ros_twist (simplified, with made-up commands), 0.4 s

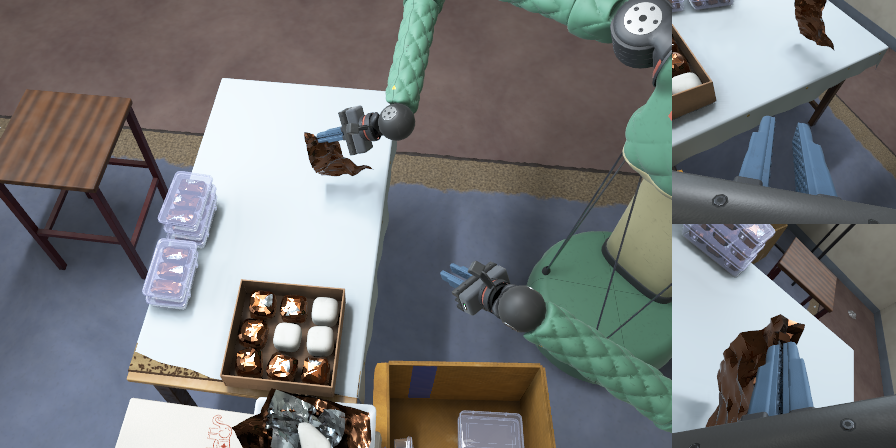R 711 -627 965, 59 -67 -45, -18 -66 73, 2. L 733 -124 1004, 3 -85 -53, -100 -3 0, 18. Camera 1296 302 2294, -29 -45 -85, -80 60 -4

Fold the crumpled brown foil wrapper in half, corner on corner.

right_twist: {linear: {x: -0.038, y: -0.030, z: -0.015}, angular: {x: -0.11, y: 0.04, z: 0.08}}
right_gripper: {position: 0.004}
left_twist: {linear: {x: 0.001, y: 0.002, z: 0.000}, angular: {x: 0.00, y: 0.00, z: 0.00}}
left_gripper: {position: 0.018}
